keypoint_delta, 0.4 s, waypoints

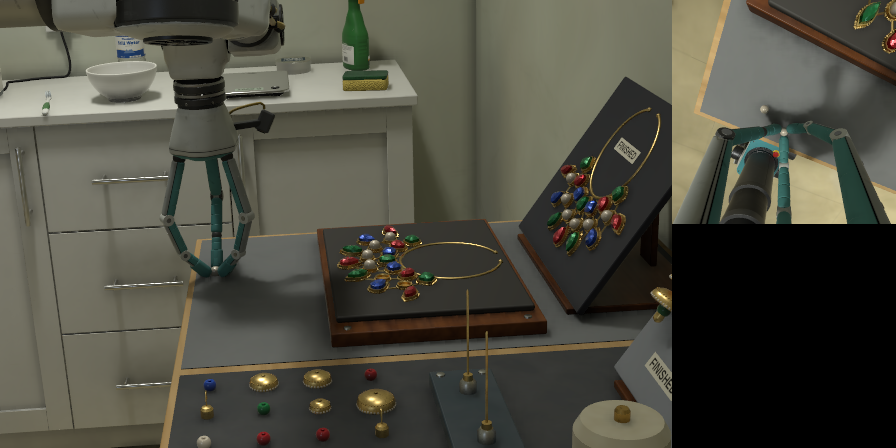R -169 478 1269, 0 100 0, -4 0 -100, 10, tips 0 -11 200, 10 6 199, -10 6 199. Base. Camera 489, -1 32 95, 100 4 0

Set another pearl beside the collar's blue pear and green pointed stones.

R520473490499499495499499504t500501500i499499500m501499500 B500500500
